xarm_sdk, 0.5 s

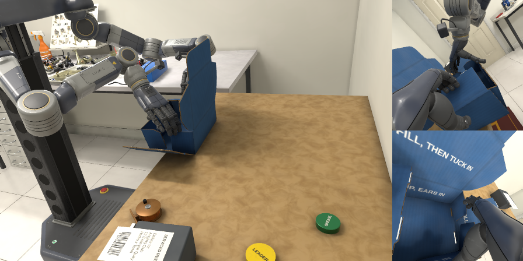R 533 -68 827, 6 -1 -100, 88 -48 6, 96, tips 14 -36 107, 21 127 110, 4 125 113, -12 125 109, -28 115 94. L 552 113 855, 5 -47 -88, -4 88 -47, 65, tips 15 -7 124, 21 -86 125, 4 -87 125, -13 -88 122, -28 -89 109. Base. Camera 990 -797 1246, -38 80 -46, 92 37 -12
right.set_servo_cartesian([532.9, -67.7, 826.7, 176.4, -1.0, 61.4])
right.set_gripper_position(850)
right.move_thumb(14.2, -36.0, 107.2)
right.move_index(20.7, 127.2, 109.7)
right.move_middle(3.5, 125.1, 113.4)
right.move_ring(-12.4, 125.5, 109.3)
right.move_little(-27.7, 115.2, 93.9)
left.set_servo_cartesian([552.5, 112.6, 855.5, -151.8, 1.6, -176.4])
left.set_gripper_position(574)
left.move_thumb(15.2, -6.8, 124.4)
left.move_index(20.9, -86.3, 124.9)
left.move_middle(3.6, -86.8, 125.3)
left.move_ring(-12.5, -87.7, 121.8)
left.move_little(-27.9, -88.7, 109.0)
base.move(0.0, 0.0, 0.0)

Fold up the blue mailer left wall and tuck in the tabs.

right.set_servo_cartesian([539.9, -67.6, 828.5, 178.0, -0.9, 58.4])
right.move_thumb(15.2, -29.5, 110.8)
right.move_index(21.3, 122.1, 112.6)
right.move_middle(4.2, 121.7, 114.4)
right.move_ring(-12.4, 118.3, 114.6)
right.move_little(-28.7, 114.9, 94.2)
left.set_servo_cartesian([552.3, 107.6, 843.2, -157.8, 1.6, -175.0])
left.set_gripper_position(579)
left.move_thumb(15.3, -6.6, 124.4)
left.move_index(20.9, -86.4, 124.9)
left.move_middle(4.6, -88.2, 125.4)
left.move_ring(-12.6, -87.5, 121.8)
left.move_little(-27.9, -89.6, 109.1)
base.move(0.1, -0.1, 0.0)
